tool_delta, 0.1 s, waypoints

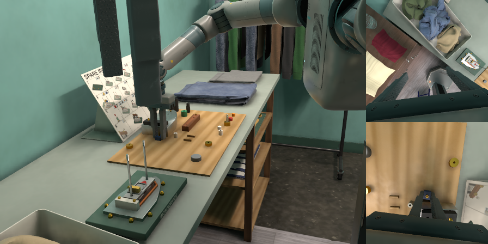R -114 540 1295, 0 100 0, -90 0 44, 23. L -66 95 400, 0 100 0, -41 0 91, 128. Base. Camera 565, -2 35 94, 100 4 0

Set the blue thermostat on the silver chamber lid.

R500500497500500500491 L500500500500500501500 B500500500
